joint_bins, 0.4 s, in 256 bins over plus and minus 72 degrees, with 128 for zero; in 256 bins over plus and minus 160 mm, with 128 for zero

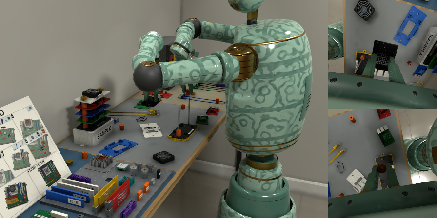R joints 106 -2 -95 106 150 -132 66, 329 0 180, -1 -39 -92, -100 0 1, 19. L joints 95 51 -78 124 135 -122 26, 406 201 198, 0 0 -100, 100 0 0, 27. Torso joints 292. Base. Camera -210 1570 698, 36 -87 -34, -92 -38 1

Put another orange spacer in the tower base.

125 134 126 135 122 130 128 32 128 128 128 128 128 128 128 49 128 128 128 128
